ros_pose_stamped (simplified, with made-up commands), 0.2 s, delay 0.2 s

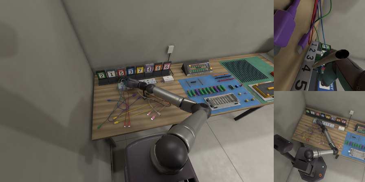R 670 78 54, 91 14 -39, -8 98 18, 3, tips 13 35 106, 19 61 109, 6 45 63, -10 43 55, -22 42 51. Base. Camera 14 138 763, 60 -12 -79, -19 -98 0
pose: {position: {x: 0.6699, y: 0.0781, z: 0.0536}, orientation: {x: 0.016, y: 0.834, z: 0.097, w: 0.543}}
gripper: {position: 0.0030}
thumb: {thumb_x: 0.0135, thumb_y: 0.0348, thumb_z: 0.1065}
index: {index_x: 0.0186, index_y: 0.0606, index_z: 0.1093}
middle: {middle_x: 0.0064, middle_y: 0.0452, middle_z: 0.0626}
ring: {ring_x: -0.0099, ring_y: 0.0432, ring_z: 0.0552}
little: {little_x: -0.0221, little_y: 0.0416, little_z: 0.0506}
base: {forward: 0.0000, left: 0.0000, turn_left: 0.000}

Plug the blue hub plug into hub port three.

pose: {position: {x: 0.6702, y: 0.0778, z: 0.0435}, orientation: {x: 0.016, y: 0.835, z: 0.097, w: 0.542}}
gripper: {position: 0.0000}
thumb: {thumb_x: 0.0203, thumb_y: 0.0578, thumb_z: 0.0918}
index: {index_x: 0.0226, index_y: 0.0379, index_z: 0.0935}
middle: {middle_x: 0.0064, middle_y: 0.0448, middle_z: 0.0623}
ring: {ring_x: -0.0100, ring_y: 0.0432, ring_z: 0.0550}
little: {little_x: -0.0217, little_y: 0.0415, little_z: 0.0507}
base: {forward: -0.0001, left: -0.0001, turn_left: 0.000}
